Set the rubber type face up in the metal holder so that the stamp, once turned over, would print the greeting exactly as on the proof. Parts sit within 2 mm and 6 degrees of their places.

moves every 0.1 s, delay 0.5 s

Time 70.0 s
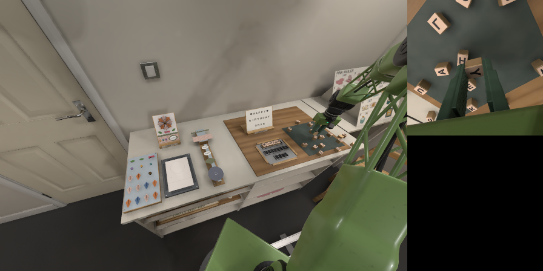C547 R672659397500600500403500524023e626514330

R442499479500523501500
R442500479500523501500
R442500479500522500500
R442500479499522500500
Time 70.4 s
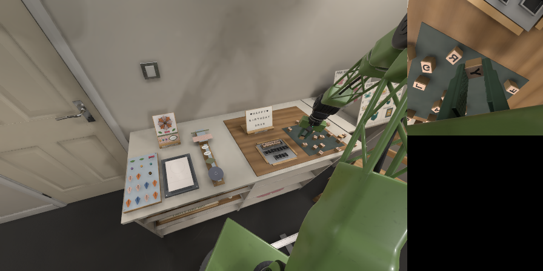C547 R646659388500600500417500556023e611504326

R444500480499522501500
R452504483500519501500
R462509487500515501500
R474510492500510501500
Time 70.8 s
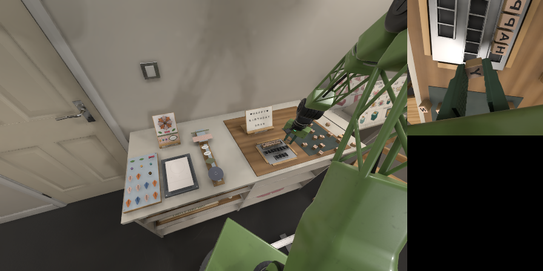C547 R620659379501600501441500581023e596497323

R484507495500506500500
R492503497500503500500
hold
R501500500
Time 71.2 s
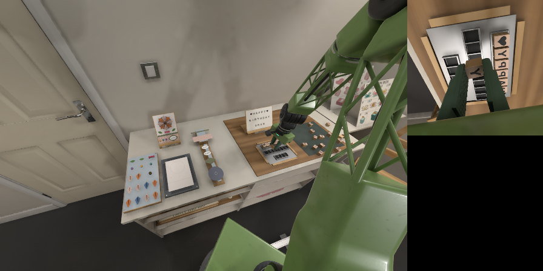C547 R599661371500600500467500594023e584494323

hold
R500501500
R500506500
R501511500
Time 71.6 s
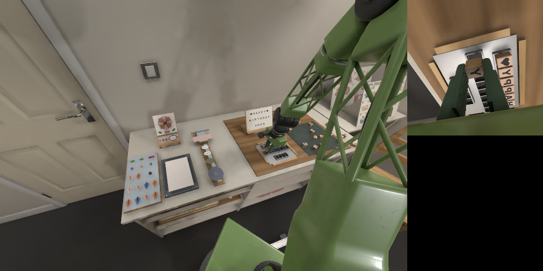C547 R594663370500600500472500596023e582494324

R501511500
R500508500
R500506500
R500506500
R500506500
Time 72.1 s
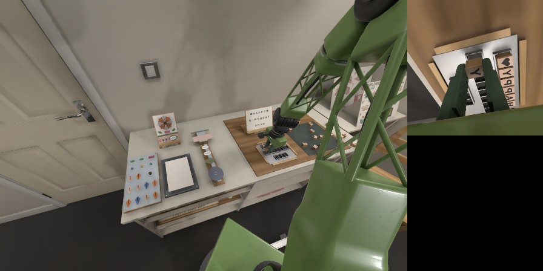C547 R594664370500600500472500596023e583495326

R500506500
R500504500
hold
R500501500
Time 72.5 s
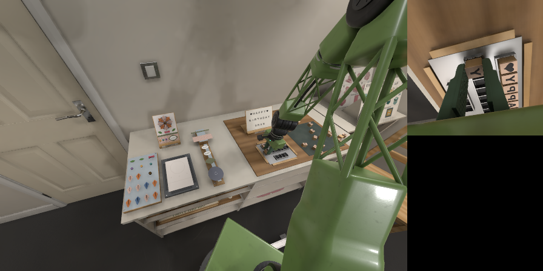C547 R595668370500600500472500596023e583498329

hold
R500501500499500500510
hold
hold
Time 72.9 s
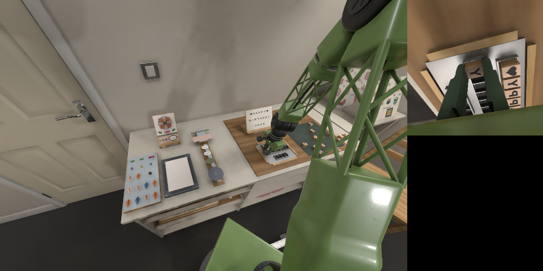C547 R595670370500600500472500596023e584499330

hold
R500499500
R500492500
R501484500
R503477501500499500500
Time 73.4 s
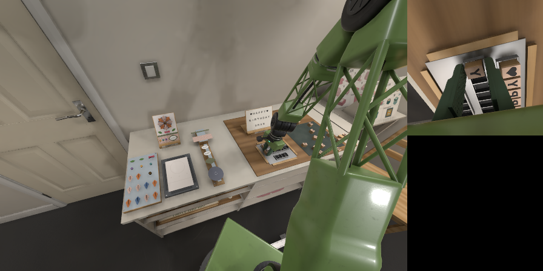C547 R595670370500600499472501596033e584499330

R508474503501497500500
R520481506500494500500
R533490509500491500500
R546497515500487500500
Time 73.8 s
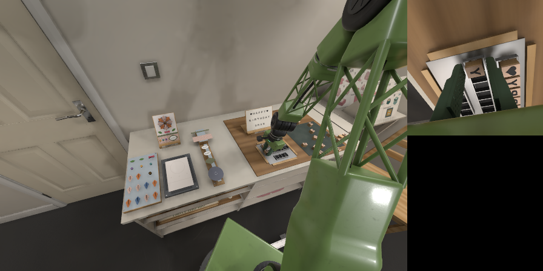C547 R595669370500600499472501596033e583498329

R555498517500484500500
R560500518500483500500
R561501518500482500500
R561501519500482500500
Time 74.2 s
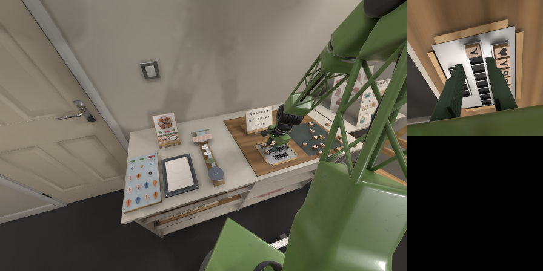C547 R601659372500600500465500594033e587493321

R560501519500482499500
R560500518501483499500
R560500518501483500500
R561500518500482500500
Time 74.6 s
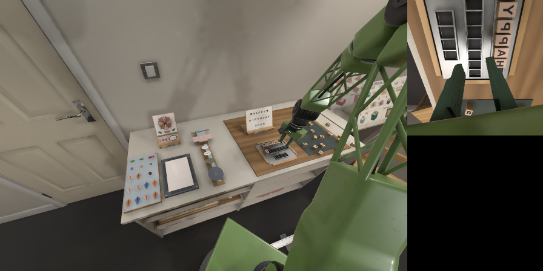C547 R626658379500600500444500583033e602498323

R560501519500482499500
R560505519501483499500
R558509518501483499500
R550512515500485499500
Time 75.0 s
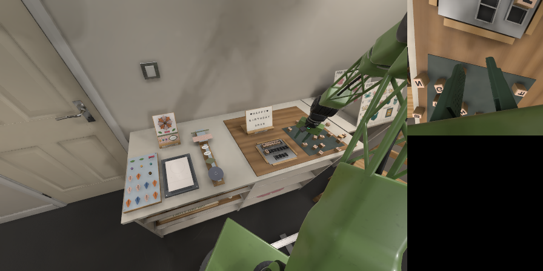C547 R652658387499600500424500565033e617506325

R540512512500488499500
R527511509501492499500
R516508505501496500500
R507503503500498500500
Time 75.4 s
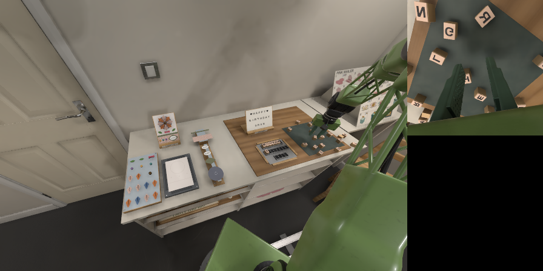C547 R679659395499600500409499542033e632517329

R502502501
hold
hold
R499501501504501499500
